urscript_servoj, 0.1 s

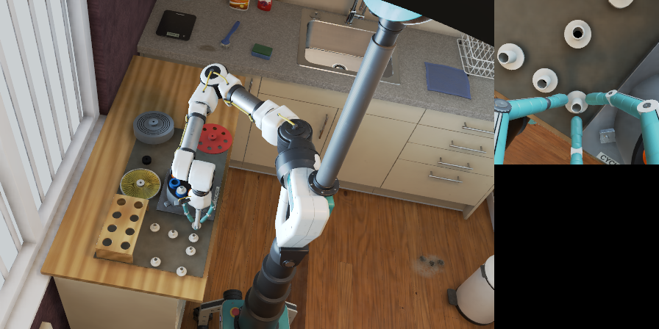R joints 80 56 -104 131 -110 77 -9, 296 -166 37, 0 0 -100, -6 -100 0, 27, tips 0 -20 199, 18 10 200, -18 10 200. Torso joints 482. Base. Camera 388 828 1610, -14 -62 -77, -99 5 14
servoj([1.3882, 0.9797, -1.8115, 2.2810, -1.9140, 1.3523, -0.1611])
rq_move(215)
set_thumb([0.000, -0.020, 0.199])
set_index([0.018, 0.010, 0.200])
set_middle([-0.018, 0.010, 0.200])
set_torso([0.482])
set_base([0.000, 0.000, 0.0000])

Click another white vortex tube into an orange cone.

servoj([1.3797, 0.9774, -1.8152, 2.2746, -1.9247, 1.3453, -0.1616])
rq_move(216)
set_thumb([0.000, -0.019, 0.199])
set_index([0.017, 0.010, 0.200])
set_middle([-0.018, 0.010, 0.199])
set_base([0.000, 0.000, 0.0001])
